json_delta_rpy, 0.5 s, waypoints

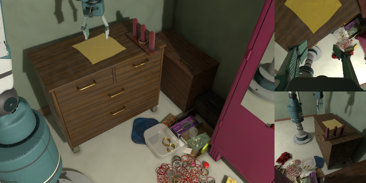R 692 -165 1026, -1 1 -100, 12 -99 -1, 106. Camera -482 -645 1807, 69 14 -71, 20 -98 1

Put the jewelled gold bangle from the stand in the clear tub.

{"arm": {"position": {"x": 163.1, "y": -106.8, "z": -18.9}, "rotation": {"roll": -0.4, "pitch": -0.4, "yaw": 23.9}, "grip": 0.58}}
